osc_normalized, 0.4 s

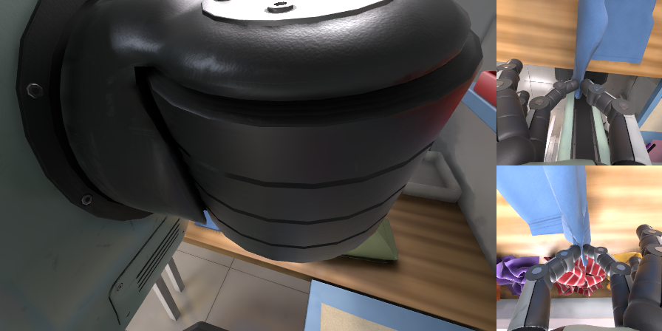R 612 45 129, 1 -1 -100, 1 100 -1, 0, tips 0 -6 145, 23 78 145, 0 10 149, -23 78 145. L 331 50 210, 1 0 -100, -1 -100 0, 0, tips 0 10 146, 23 -78 145, 0 -7 148, -23 -78 145. Base. Camera -34 -247 482, 77 27 -58, 30 -95 -5

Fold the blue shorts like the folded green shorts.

[0.001, 0.000, 0.000, 0.000, 0.000, 0.000, 1.00, 0.000, 0.000, 0.000, 0.000, 0.000, 0.000, 0.000, 0.000, 0.000, 0.000, 0.000, 0.000, 0.000, -0.003, 0.000, 0.000, 0.000, 0.000, 1.00, 0.000, 0.000, 0.000, 0.000, 0.000, 0.000, 0.000, 0.000, 0.000, 0.000, 0.000, 0.000, 0.000, 0.000, 0.000]
